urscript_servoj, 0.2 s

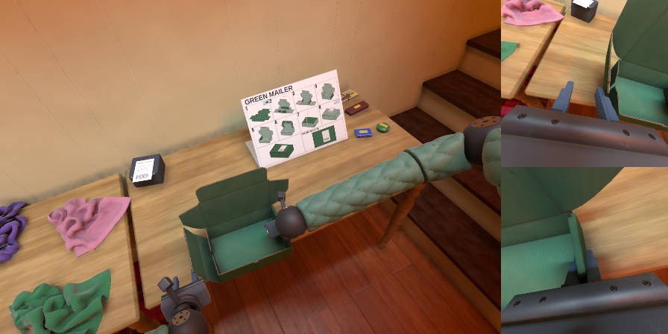R joints 66 41 -104 115 30 -71 -87, 670 -115 809, 46 -2 -89, -4 -100 0, 9. L joints 47 58 -90 133 -9 -75 -88, 597 211 899, 82 -1 -57, -1 -100 0, 41. Torso joints 800. Base. Camera 239 74 1659, 64 -18 -75, -39 -92 -11
servoj([1.1527, 0.7176, -1.8115, 2.0039, 0.5304, -1.2403, -1.5245]) # right
rq_move(233) # right
servoj([0.8147, 1.0195, -1.5673, 2.3282, -0.1558, -1.3067, -1.5389]) # left
rq_move(161) # left
set_torso([0.800])
set_base([0.000, 0.000, 0.0000])

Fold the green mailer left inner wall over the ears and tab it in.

servoj([1.1456, 0.7185, -1.8247, 2.0056, 0.4731, -1.2179, -1.5320]) # right
rq_move(255) # right
servoj([0.9286, 0.9617, -1.5149, 2.2645, 0.2239, -1.3212, -1.6664]) # left
rq_move(117) # left
set_base([0.000, 0.000, -0.0002])
